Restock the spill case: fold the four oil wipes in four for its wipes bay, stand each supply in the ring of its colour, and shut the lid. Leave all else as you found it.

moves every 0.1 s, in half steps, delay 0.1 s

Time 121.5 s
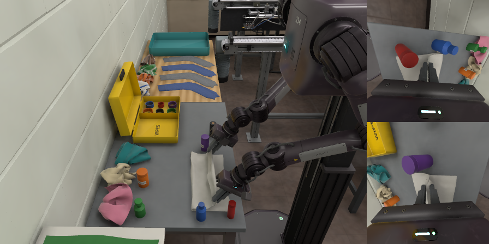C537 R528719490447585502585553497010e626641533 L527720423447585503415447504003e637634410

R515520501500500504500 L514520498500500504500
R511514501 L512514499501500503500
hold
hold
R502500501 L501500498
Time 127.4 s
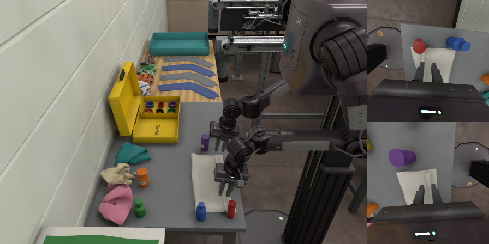C537 R537715485486599501599514496018e622644522 L534715426487599501401487504018e625641410

R484534496500500482500 L485534503500500482497
R488534496499500484500 L489534503499500484500
R490528497499500488500 L494528504499500488500
R494520499499500493500 L497518501499500493500
L500508500
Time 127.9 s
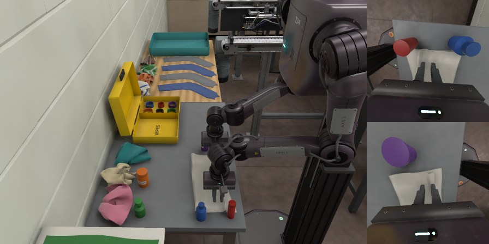C537 R532724484502600500600498496015e611647512 L530724427502600500400502504015e611645411

R503500499
L502498501
hold
hold
hold
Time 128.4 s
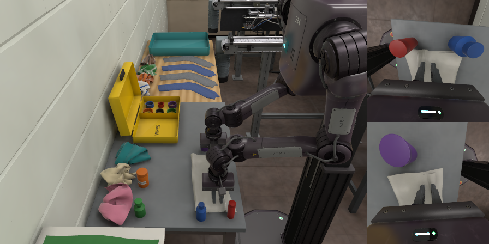C537 R532726484504600500600496496015e610647511 L530726427504600500400504504015e610646412

R497500501
R493500501 L502500501
R491502500500502500500 L502502501
R493504501 L503504499500498500500
R497504501 L503504499
